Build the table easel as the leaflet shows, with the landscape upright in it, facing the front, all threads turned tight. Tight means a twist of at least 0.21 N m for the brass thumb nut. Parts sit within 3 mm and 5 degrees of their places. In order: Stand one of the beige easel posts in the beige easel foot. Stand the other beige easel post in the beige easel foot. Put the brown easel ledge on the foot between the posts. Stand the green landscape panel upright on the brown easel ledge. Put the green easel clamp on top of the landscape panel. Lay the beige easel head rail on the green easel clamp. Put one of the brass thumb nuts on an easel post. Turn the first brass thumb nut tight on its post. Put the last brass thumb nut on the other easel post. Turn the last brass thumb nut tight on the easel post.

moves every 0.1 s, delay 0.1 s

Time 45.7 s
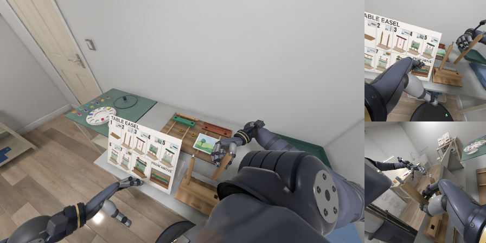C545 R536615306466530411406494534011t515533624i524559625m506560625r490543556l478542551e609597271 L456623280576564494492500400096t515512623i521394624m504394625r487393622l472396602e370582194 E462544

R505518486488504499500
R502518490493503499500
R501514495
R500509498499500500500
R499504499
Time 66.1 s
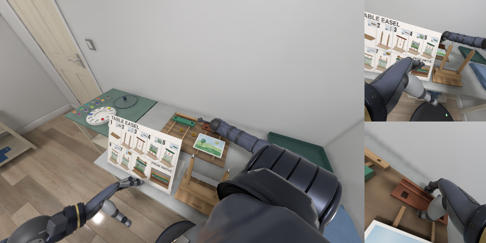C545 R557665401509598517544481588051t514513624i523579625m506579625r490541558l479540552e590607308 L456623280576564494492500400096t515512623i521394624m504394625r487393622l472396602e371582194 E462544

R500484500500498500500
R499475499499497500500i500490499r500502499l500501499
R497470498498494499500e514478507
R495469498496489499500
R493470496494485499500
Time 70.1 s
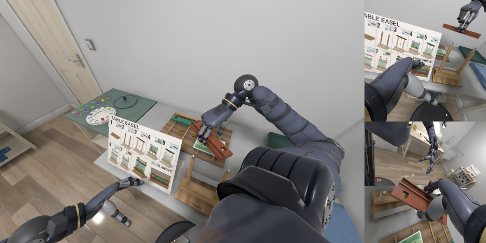C545 R525596324493599489412489454051t514513624i524579626m507579625r490543556l478542551e606586304 L456623280576564494492500400096t515512623i521394624m504394625r487393622l472396602e370582194 E462544

R502496478498481504500e500495504
R503497479498481504500
R502499481498481504500
R502500482498482503500
R502504484498483503500
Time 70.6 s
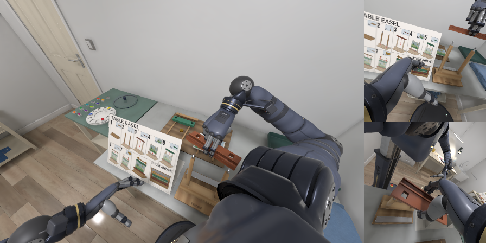C545 R526595312491598484434482427051t514513624i524579626m507579625r490543556l478542551e606585307 L456623280576564494492500400096t515512623i521394624m504394625r487393622l472396602e370582194 E462544

R501508486499484504500
R500512489499487503500
R500514492499491502500
R500512495
R499508498e502500497
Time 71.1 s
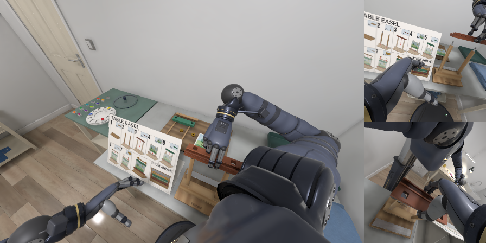C545 R526600305490597480456477413051t514513624i524579626m507579625r490543556l478542551e605584308 L456623280576564494492500400096t515512623i521394624m504394625r487393622l472396602e370582194 E462544

R499504499e502498499
hold
hold
hold
hold
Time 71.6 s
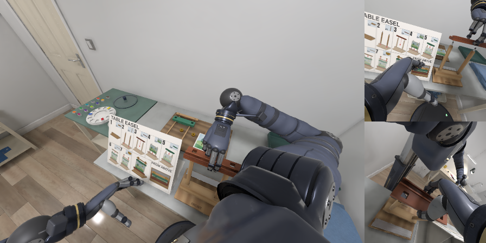C545 R526602305490597480457477413051t514513624i524579626m507579625r490543556l478542551e606583308 L456623280576564494492500400096t515512623i521394624m504394625r487393622l472396602e370582194 E462544

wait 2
R500500500
R500501501501500501500
R500503501501501502500
R499504501501501503500
R499504501
R500505500
R500505499
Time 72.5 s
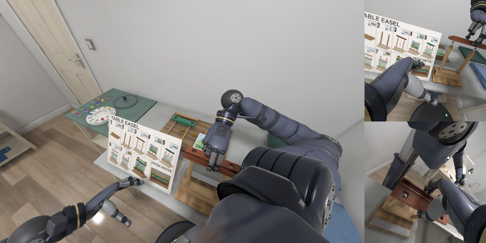C545 R525603305487597481457477413051t514513624i524579626m507579625r490543556l478542551e606586306 L456623280576564494492500400096t515512623i521394624m504394625r487393622l472396602e370582194 E462544

R499505499
R499505499
R500505499
R500505499
R499505498
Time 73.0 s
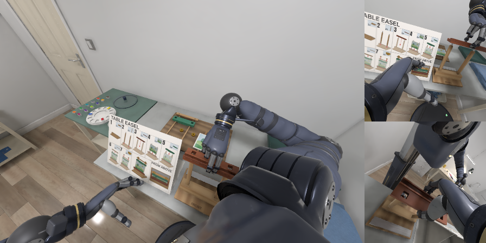C545 R525607305487597481457477413051t514513624i524579626m507579625r490543556l478542551e606587305 L456623280576564494492500400096t515512623i521394624m504394625r487393622l472396602e370582194 E462544

R499504498
R500504499
R500505499
R500505499
R499505499
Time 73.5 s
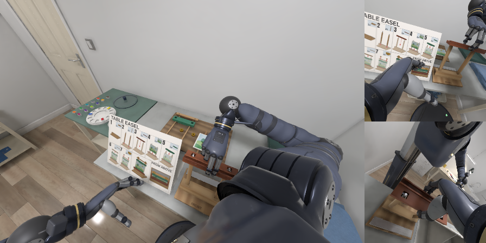C545 R525609304487597481457477413051t514513624i524579626m507579625r490543556l478542551e606588304 L456623280576564494492500400096t515512623i521394624m504394625r487393622l472396602e370582194 E462544

R499505499
R500505499
R500505499
R499505499
R499505499
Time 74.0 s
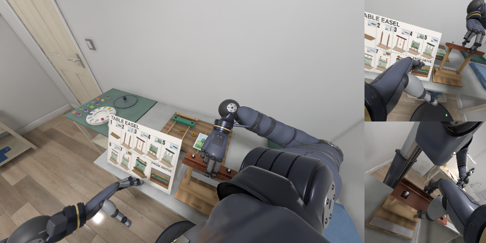C545 R525612304487597481457477413051t514513624i524579626m507579625r490543556l478542551e606589302 L456623280576564494492500400096t515512623i521394624m504394625r487393622l472396602e370582194 E462544

R500504499
R500503499
R500502499
hold
Ri498490499m500489497
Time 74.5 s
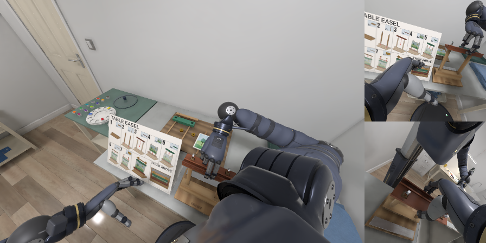C545 R525614303487597481457477413051t514513624i524579626m507579625r490543556l478542551e606589302 L456623280576564494492500400096t515512623i521394624m504394625r487393622l472396602e370582194 E462544

hold
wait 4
R499502499
R499506499
R499512497501500500500
R498517496e501500496
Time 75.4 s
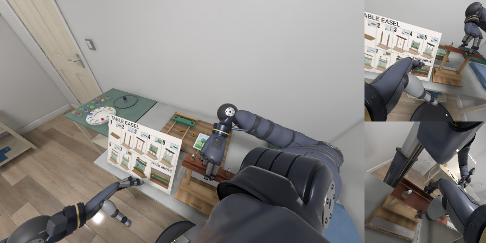C545 R524617303487597481457477413051t514513624i523579626m507579625r490543556l478542551e606589302 L456623280576564494492500400096t515512623i521394624m504394625r487393622l472396602e370582194 E462544

R497523495
R497527495
R497529494
R497530494
R497530493
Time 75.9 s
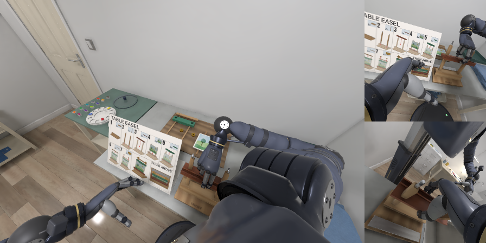C545 R523631300487597482457478413051t514513624i523579626m507579625r490543556l478542551e606592299 L456623280576564494492500400096t515512623i521394624m504394625r487393622l472396602e370582194 E462544

R497530493
R497530494
R497529495
R497525495500499500500
R498521496
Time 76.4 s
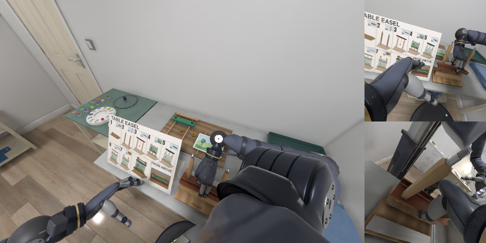C545 R521647297487597482457478412051t514513624i523579626m507579625r490543556l478542551e605597296 L456623280576564494492500400096t515512623i521394624m504394625r487393622l472396602e370582194 E462544

R499515497
R499510497
R499506498
R499503499
R500501500
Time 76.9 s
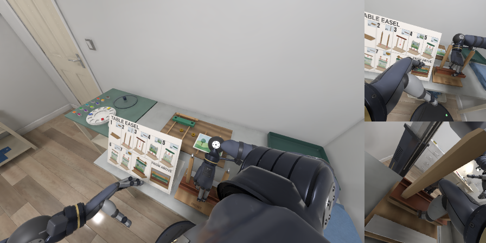C545 R521654295487597481458478412051t514513624i523579626m507579625r490543556l478542551e603600294 L456623280576564494492500400096t515512623i521394624m504394625r487393622l472396602e370582194 E462544

hold
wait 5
Rt500510499i500495499m500494498
Rt500501500i500499500m500499500
Rt500499500i500502500m500502500
Rt500498500i500503500m500503500
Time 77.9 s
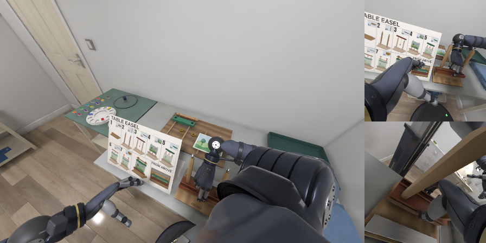C545 R521654295487597481458478412052t514512624i524579625m507579625r490543556l478542551e603600294 L456623280576564494492500400096t515512623i521394624m504394625r487393622l472396602e370582194 E462544

Rt500497500i500504500m500504500
Rt500493500i500508500m500508500r500499502l500499501
Ri500508500r500496504l501497503
Rt501496500r500499505l500499504
Rt501499500r500499503l500499503
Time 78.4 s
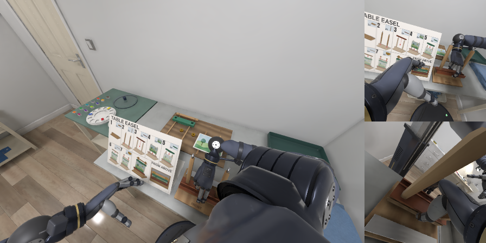C545 R521654295487597481458478412068t514505624i524588626m507587625r490541558l478541552e603600294 L456623280576564494492500400096t515512623i521394624m504394625r487393622l472396602e370582194 E462544

Rr500501505l501499505
hold
Rl501500504
Rr500500502l500500502
Rm499501500
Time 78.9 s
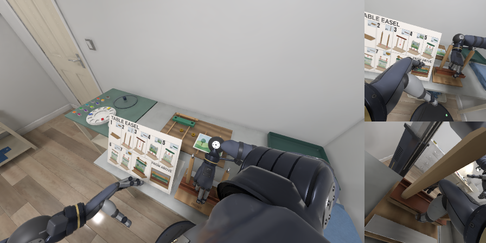C545 R521654295487597481458478412070t515504624i524589626m507589625r490541565l479539559e603600294 L456623280576564494492500400096t515512623i521394624m504394625r487393622l472396602e370582194 E462544

Rr500499501
R500499500r500499501 L500498500
R500494500e500493501 L500493500e500494500
R500487500e500485501 L500487500e500486500
R500480500e500479500 L500481500e500480500
R500475500e501477500 L500476500e500477500
